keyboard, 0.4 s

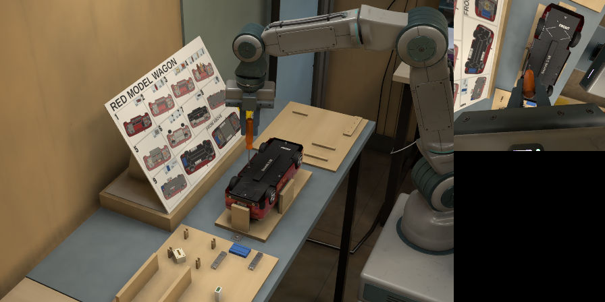R 41 771 1210, -1 100 0, 100 1 -8, 17. Camera 983, -1 57 82, 100 2 0

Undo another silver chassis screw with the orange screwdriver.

> d2 i1 q52 x17
